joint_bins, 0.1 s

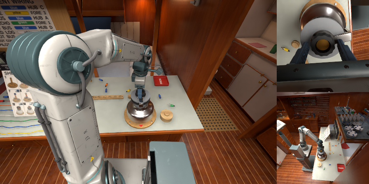R joints 72 12 -42 107 9 64 -112, -77 -408 212, 0 0 -100, 9 100 0, 64. Torso joints 557. Base. Head -89 43. Camera -75 67 653, 2 -73 -68, -100 -2 0

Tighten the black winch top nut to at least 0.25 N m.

128 128 128 128 128 128 128 149 128 128 128 128 128 128
